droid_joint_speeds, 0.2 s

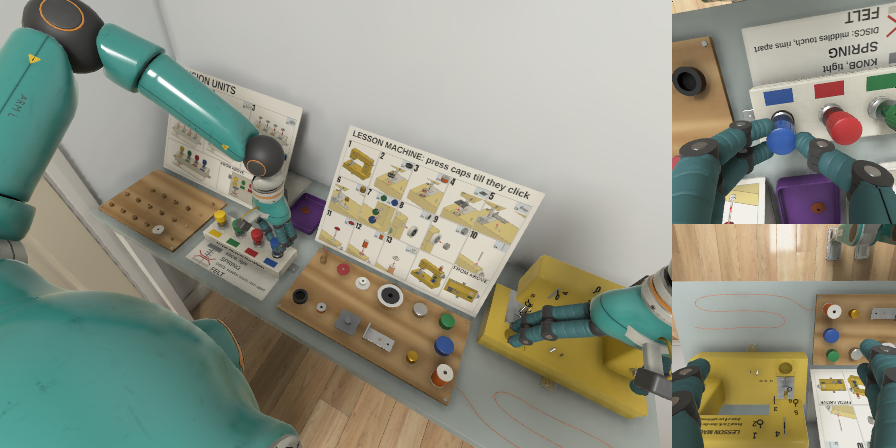R joints -54 104 91 105 -71 102 112, 355 -467 245, 0 0 -100, 0 100 0, 126, tips 0 -75 146, 12 74 147, -12 74 147. L joints 137 47 -118 111 -68 53 152, 435 68 73, 0 0 -100, 25 97 0, 16, tips 0 17 145, 12 -16 147, -12 -16 147. Torso joints 423. Base. Camera 78 -225 656, 61 25 -75, 44 -90 6

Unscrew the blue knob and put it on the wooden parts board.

[0.00, 0.00, 0.00, 0.00, 0.00, 0.00, 0.00, 0.00, 0.000, 0.000, 0.000, 0.000, 0.000, 0.000, 0.000, 0.000, 0.000, -0.04, 0.02, 0.05, -0.01, -0.03, 0.05, -0.32, 0.88, 0.000, 0.051, 0.020, 0.000, -0.041, 0.015, 0.000, -0.045, 0.015, 0.000, 0.000, 0.000, 0.00]
